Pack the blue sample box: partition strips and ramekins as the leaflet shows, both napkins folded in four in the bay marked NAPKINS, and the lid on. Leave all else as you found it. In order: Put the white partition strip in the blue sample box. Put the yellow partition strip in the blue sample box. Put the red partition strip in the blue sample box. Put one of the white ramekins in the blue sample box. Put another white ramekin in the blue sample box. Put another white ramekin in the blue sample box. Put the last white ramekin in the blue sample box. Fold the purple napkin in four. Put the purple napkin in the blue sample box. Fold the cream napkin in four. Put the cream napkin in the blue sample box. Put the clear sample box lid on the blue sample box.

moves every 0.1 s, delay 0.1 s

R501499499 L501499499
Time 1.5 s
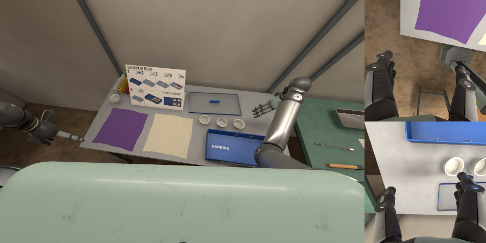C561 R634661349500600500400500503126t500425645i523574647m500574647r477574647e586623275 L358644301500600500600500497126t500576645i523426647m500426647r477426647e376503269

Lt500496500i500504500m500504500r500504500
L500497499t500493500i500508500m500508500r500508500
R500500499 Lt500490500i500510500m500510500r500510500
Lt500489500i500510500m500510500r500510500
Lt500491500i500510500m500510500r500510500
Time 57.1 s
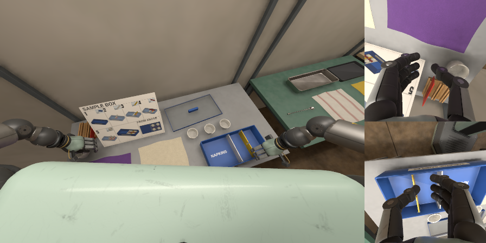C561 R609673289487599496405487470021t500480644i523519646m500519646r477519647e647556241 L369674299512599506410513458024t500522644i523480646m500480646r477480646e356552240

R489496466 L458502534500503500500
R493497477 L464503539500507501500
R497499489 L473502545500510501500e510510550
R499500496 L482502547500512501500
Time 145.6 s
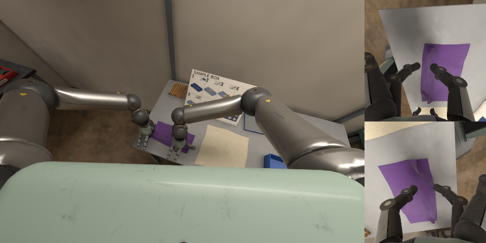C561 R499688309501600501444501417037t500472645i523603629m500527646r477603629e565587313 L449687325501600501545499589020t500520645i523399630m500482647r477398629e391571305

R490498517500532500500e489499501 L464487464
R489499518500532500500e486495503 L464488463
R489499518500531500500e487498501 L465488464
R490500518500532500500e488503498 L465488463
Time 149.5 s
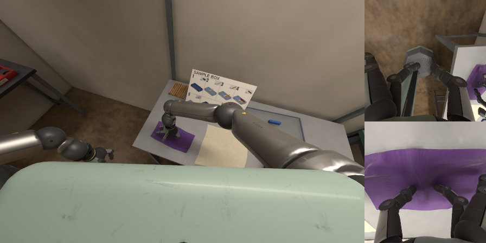C561 R486703330501600500408501540035t500472645i523603629m500525646r477603629e546597307 L403672280501600500545500589020t500520645i523399630m500482647r477398629e357553243

Rt500505500m500496501
Rt500505500m500496500
Rt500505500m500495500
Rt500505500m500495500
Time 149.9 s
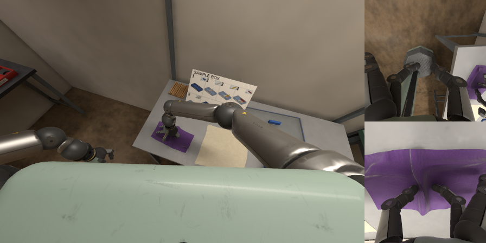C561 R485703331501600500408501540027t500477645i523603629m500521646r477603629e546597307 L403672280501600500545500589020t500520645i523399630m500482647r477398629e357553243

Rt500505500
Rt500504500m500496500
Rt500504500m500496500
Rt500504500m500496500
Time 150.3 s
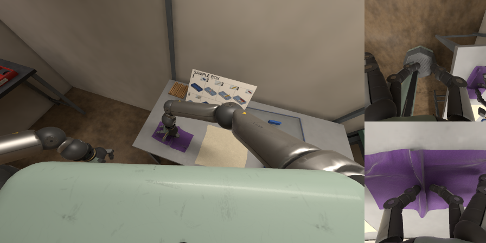C561 R485703331501600500408501540017t500481644i523603629m500516646r477603629e546597307 L403672280501600500545500589020t500520645i523399630m500482647r477398629e357553243

Rm500496500
Rt500504501m500496501
Rm500496501
Rt500504500m500495500
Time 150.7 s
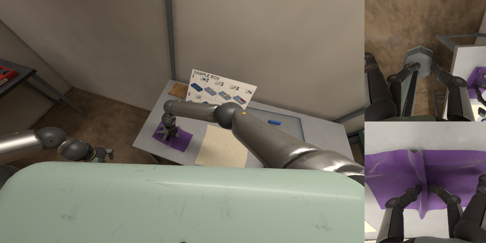C561 R485703331501600500408501540010t500484645i523603629m500512647r477603629e546597307 L403672280501600500545500589020t500520645i523399630m500482647r477398629e356553243

Rt500499500m500494500
Rm500494500
Rm500494500
Rt500505498i500499501m500493497r500499501
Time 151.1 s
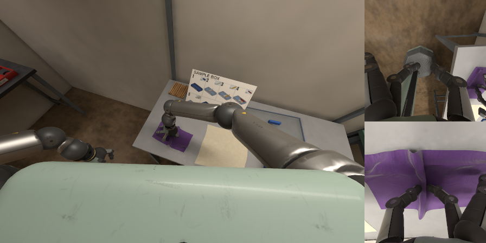C561 R485703331501600500408501540007t500483645i523603629m500508647r477603629e546597307 L403672280501600500545500589020t500520645i523399630m500482647r477398629e357553243

Rt500514495i500497503m500482491r500497503
Rt500521491i500494505m500473483r500494505
Rt500521490i500494505m500473482r500493506
Ri500494505r500493505
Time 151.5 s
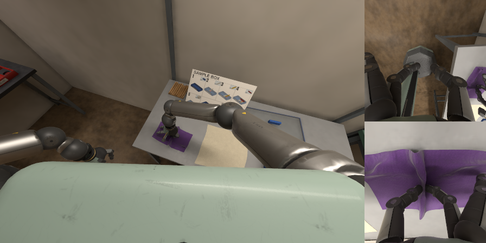C561 R485703331501600500408501540001t500486644i523599632m500504646r477599632e546597307 L403672280501600500545500589020t500520645i523399630m500482647r477398629e356553243

Ri500494505r500494505
Ri500493505r500493505
Ri500493504r500493504
R501500499i500493504r500495503
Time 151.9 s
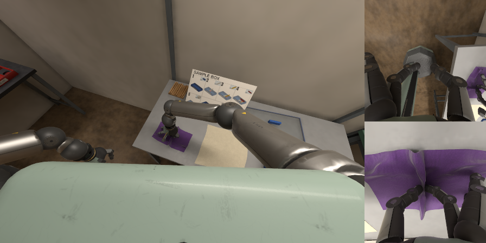C561 R485703330501600500408501540000t500486644i523591638m500504645r477591639e546597307 L403672280501600500545500589020t500520645i523399630m500482647r477398629e357553243

R501490499i500493504r500495503e501493505
R501479499i500493504r500494503
R501470499i500493504
R502465498r500496502
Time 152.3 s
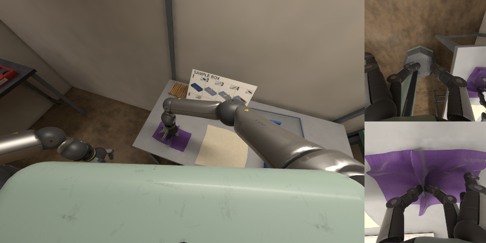C561 R486697330501600500408501540000t500487644i523583643m500504645r477583643e548595308 L403672280501600500545500589020t500520645i523399630m500482647r477398629e357553242

R502455499r500496502e507477514
R501448499e505463519
R502445498r500497501e503453521
R506447497e505449519
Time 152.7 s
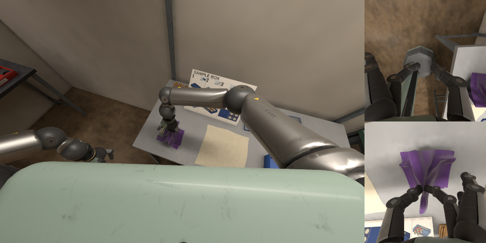C561 R485677330500600501408500540000t500487644i523579645m500504645r477579645e552585314 L403672280501600500545500589020t500520645i523399630m500482647r477398629e356553242

R519453492e517449516
R533462486499499500500e528451512
R545477482e534454508
R551489479e539468502
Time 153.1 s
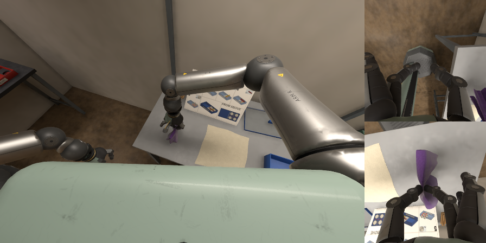C561 R495659326500600501408500540000t500487644i523579645m500504645r477578645e561563321 L403672280501600500545500589020t500520645i523399630m500482647r477398629e357553242

R553494478e544483497
R553495479499499500500e547491493
R552497478e546495490
R552495479
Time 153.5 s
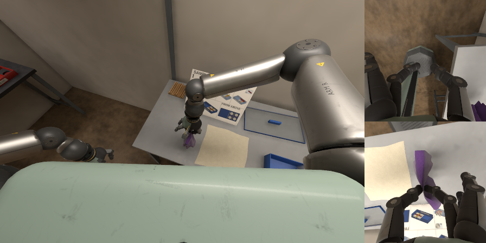C561 R517656318500600500408500539000t500487644i523579645m500504645r477578645e579553320 L403671280501600500545500589020t500520645i523399630m500482647r477398629e356553242

R553495478
R552495479500499499500
R553496479
R553496479499499500500e551493468
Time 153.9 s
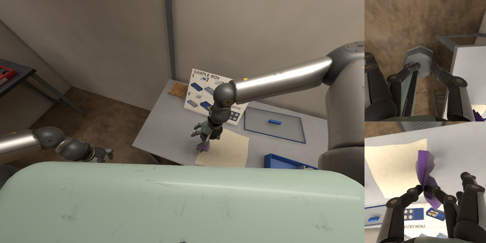C561 R539653309501600500407500538000t500487644i523579645m500504645r477578645e601550313 L403671280501600500545499589020t500520645i523399630m500482647r477398629e356553241

R551496479
R552495478500499500500
R553496478
R552495479
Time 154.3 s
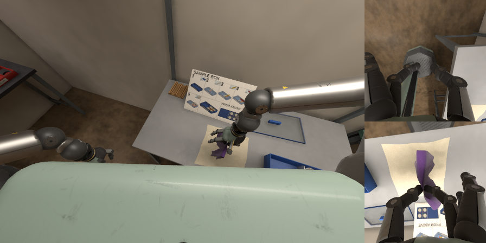C561 R561652299500600500407500537000t500487644i523579645m500504645r477578645e624549296 L403672280501600500545500589020t500520645i523399630m500482647r477398629e356553242

R553496479
R551496480500499499500
R552496479
R552495480
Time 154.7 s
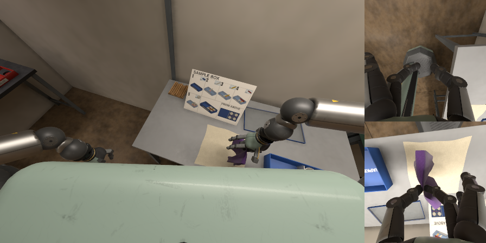C561 R584651291501600500407501536000t500487644i523579645m500504645r477578645e642549267 L402671280501600500545500589020t500520645i523399630m500482647r477398629e356553242

R551495480500499500500
R551496479
R551497479e497505433
R551496479e493495445
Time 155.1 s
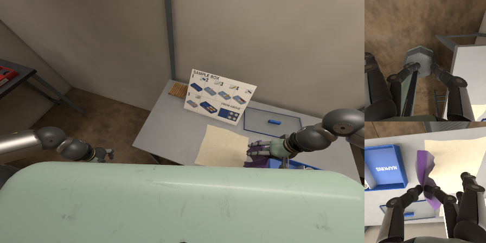C561 R606649282500600500406500535000t500487644i523579645m500504645r477578645e647553232 L402671281501600500545500589020t500520645i523399630m500482647r477398629e356553243

R550496480500499499500e492485455
R546497482e492484465
R541499485 Le500502498
R534501487e493495480
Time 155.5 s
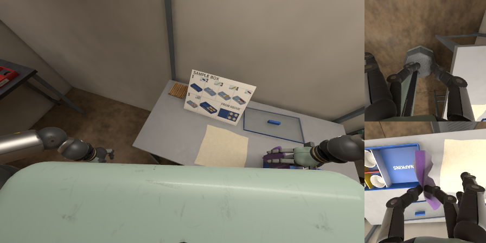C561 R627649274500600500406500534000t500487644i523579645m500504645r477578645e644550211 L402672281501600500545500589020t500520645i523399630m500482647r477398629e356554244

R528501489e495496487
R524501491
R514501495
hold
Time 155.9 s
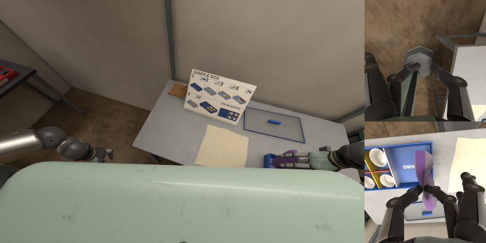C561 R638648270500600500406500534000t500487644i523579645m500504645r477578645e642548204 L402671281501600500545500589020t500520645i523399630m500482647r477398629e356553243

R499499499500500499500
hold
hold
R500500499
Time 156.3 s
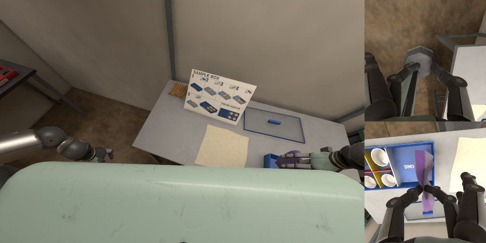C561 R639648270501600500406501534000t500487644i523579645m500504645r477578645e641547204 L402671281501600500545500589020t500520645i523399630m500482647r477398629e356553243

hold
hold
hold
hold
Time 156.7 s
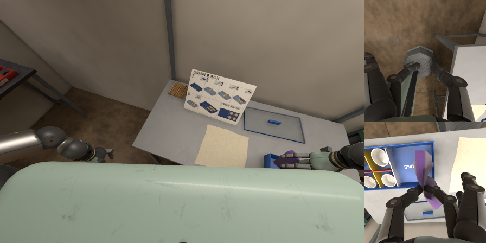C561 R639648270501600500406501534000t500487644i523579645m500504645r477578645e641547204 L402671281501600500545500589020t500520645i523399630m500482647r477398629e356554243

hold
hold
hold
hold
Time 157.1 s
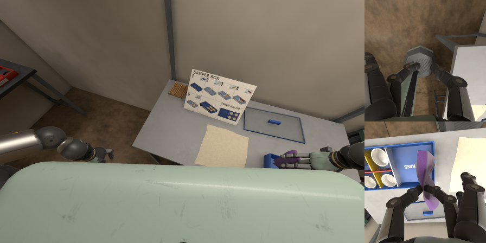C561 R639648270501600500406501534000t500487644i523579645m500504645r477578645e641547204 L402671281501600500545500589020t500520645i523399630m500482647r477398629e356554243

hold
hold
hold
hold
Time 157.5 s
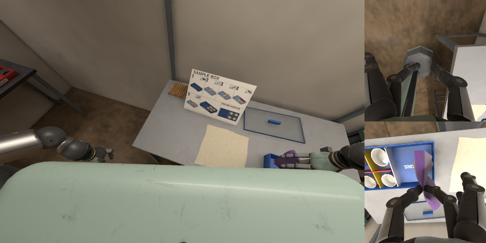C561 R639648270501600500406501534000t500487644i523579645m500504645r477578645e641547204 L402671281501600500545500589020t500520645i523399630m500482647r477398629e356553243

hold
hold
hold
hold
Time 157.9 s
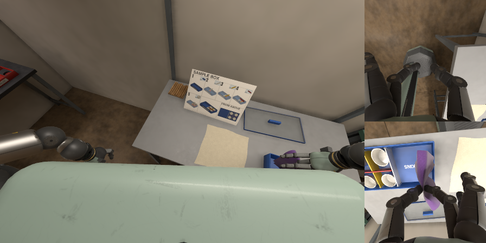C561 R639648270501600500406501534000t500487644i523579645m500504645r477578645e641547204 L402671281501600500545500589020t500520645i523399630m500482647r477398629e356554243

hold
hold
hold
hold
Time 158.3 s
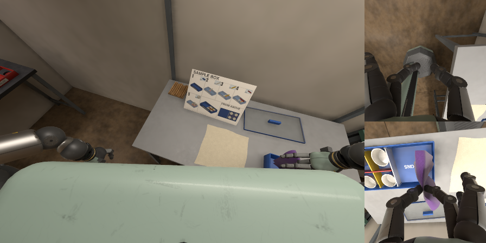C561 R639648270501600500406501534000t500487644i523579645m500504645r477578645e641547204 L402671281501600500545500589020t500520645i523399630m500482647r477398629e356554243

hold
hold
hold
hold
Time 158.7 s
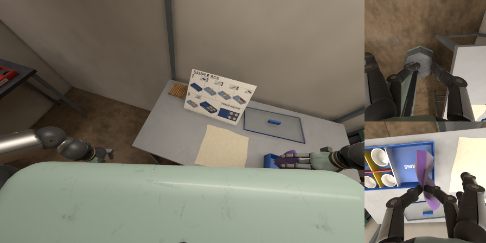C561 R639648270501600500406501534000t500487644i523579645m500504645r477578645e641547204 L402671281501600500545500589020t500520645i523399630m500482647r477398629e356554243

hold
hold
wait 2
R496511500
R492524501
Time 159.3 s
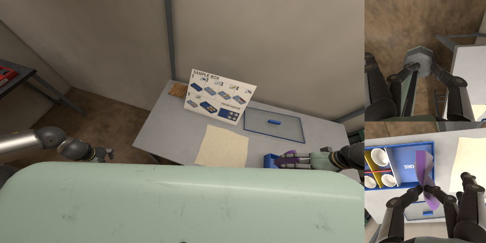C561 R639649270501600500406501534000t500487644i523579645m500504645r477578645e641547204 L402671281501600500545500589020t500520645i523399630m500482647r477398629e356554243

R492533501500499501500
R495538501
R503540498e505506516
R513539494501500500500
